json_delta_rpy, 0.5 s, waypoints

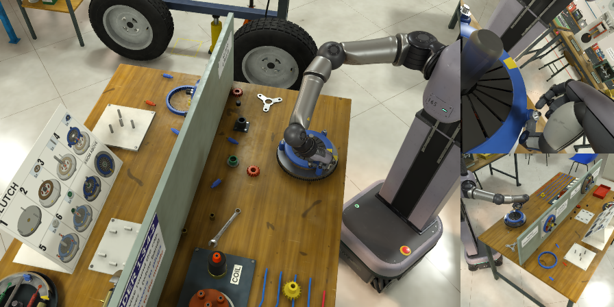R 460 -141 74, -3 3 -100, -76 65 5, 12, tips 14 23 91, 15 56 92, 5 37 56, -9 36 50. Base. Camera 1230 388 1244, -37 -51 -78, -80 60 0

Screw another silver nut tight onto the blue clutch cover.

{"arm": {"position": {"x": -2.3, "y": -1.0, "z": 1.1}, "rotation": {"roll": 0.2, "pitch": 0.2, "yaw": 68.1}, "grip": 0.15, "thumb": {"thumb_x": 0.0, "thumb_y": -0.4, "thumb_z": 0.1}, "index": {"index_x": -0.2, "index_y": 0.7, "index_z": -0.1}, "middle": {"middle_x": 0.0, "middle_y": -1.1, "middle_z": 6.5}, "ring": {"ring_x": 1.0, "ring_y": -1.4, "ring_z": 5.9}}, "base": {"forward": -0.1, "left": 0.0, "turn_left": 0.0}}
